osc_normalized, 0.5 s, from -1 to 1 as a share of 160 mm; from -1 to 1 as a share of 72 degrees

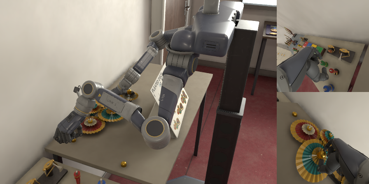R 501 25 865, 0 -1 -100, 97 25 0, 19, tips 16 23 106, 17 70 107, 7 43 69, -10 41 59, -22 41 54. L 443 481 1003, -1 0 -100, -54 -84 1, 19, tips 16 -23 107, 17 -71 108, 6 -43 74, -10 -40 66, -21 -39 59. Base. Camera -148 1166 1735, 34 -79 -50, -92 -40 0

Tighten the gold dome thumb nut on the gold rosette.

[0.000, 0.006, -0.004, 0.002, 0.002, 0.409, 0.61, 0.000, 0.000, 0.000, -0.007, 0.003, 0.001, 0.000, 0.002, 0.017, 0.001, -0.004, 0.021, -0.002, 0.000, 0.016, 0.000, 0.003, -0.001, 0.000, 0.000, 0.000, 0.60, 0.000, 0.000, 0.000, 0.000, 0.000, 0.000, 0.000, 0.000, 0.000, 0.000, 0.000, 0.000, 0.000, 0.000, 0.000, 0.000, 0.000, 0.000]
